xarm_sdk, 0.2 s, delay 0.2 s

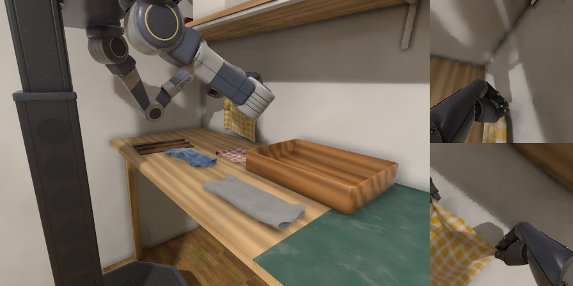R 663 79 1016, 63 13 -77, 75 16 64, 0, tips 14 39 125, 21 49 125, 4 48 125, -13 47 122, -28 49 109. L 667 305 1014, 89 -21 -41, -1 -90 43, 0, tips 16 -39 126, 22 -51 126, 3 -47 126, -13 -47 122, -28 -49 109. Base. Camera -116 -705 1070, 56 78 -27, 81 -58 1
right.set_servo_cartesian([663.3, 78.8, 1016.1, 140.2, 0.1, 101.8])
right.set_gripper_position(0)
right.move_thumb(13.8, 39.2, 125.4)
right.move_index(20.6, 49.4, 125.3)
right.move_middle(4.4, 47.7, 125.4)
right.move_ring(-12.8, 46.7, 121.8)
right.move_little(-27.6, 48.7, 109.0)
left.set_servo_cartesian([667.1, 304.6, 1014.2, 133.2, -53.7, 39.7])
left.set_gripper_position(0)
left.move_thumb(16.0, -38.5, 125.7)
left.move_index(22.3, -51.0, 125.9)
left.move_middle(3.1, -47.1, 125.8)
left.move_ring(-12.8, -47.1, 121.9)
left.move_little(-27.9, -49.1, 109.1)
base.move(0.0, 0.0, 0.0)

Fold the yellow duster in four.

right.set_servo_cartesian([640.8, 79.0, 991.5, 141.2, 0.0, 101.8])
right.move_thumb(16.8, 56.2, 119.8)
right.move_index(19.8, 40.8, 122.8)
right.move_middle(4.7, 43.6, 123.5)
right.move_ring(-12.8, 47.4, 121.8)
right.move_little(-27.6, 49.3, 109.0)
left.set_servo_cartesian([644.3, 306.6, 990.2, 136.9, -53.7, 33.7])
left.move_thumb(16.7, -56.2, 119.7)
left.move_index(19.7, -41.0, 122.2)
left.move_middle(3.9, -43.2, 123.7)
left.move_little(-27.7, -49.9, 109.0)
